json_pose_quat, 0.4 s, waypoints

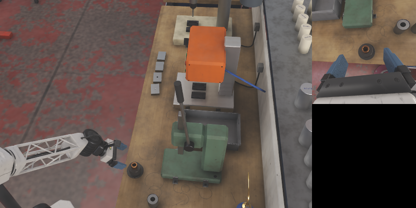R 460 19 135, 60 -43 -67, -58 -82 0, 94. Camera 115 -809 1502, 37 55 -75, 80 -60 -5
{"arm": {"position": [0.460, 0.019, 0.135], "rotation": [0.124, 0.872, -0.278, 0.385], "gripper": 0.094}}

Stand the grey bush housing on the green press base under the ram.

{"arm": {"position": [0.460, 0.021, 0.112], "rotation": [0.128, 0.864, -0.275, 0.402]}}
